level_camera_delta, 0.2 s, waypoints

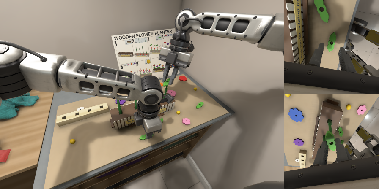R 107 283 377, -18 96 -23, 79 0 -61, 20. L 19 402 217, 0 100 0, 31 0 -95, 37. Base. Head -13 44. Camera 1285, 0 69 72, 100 0 0

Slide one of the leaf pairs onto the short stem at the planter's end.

R500509500500500500480 L500500500 B500500500 E500500
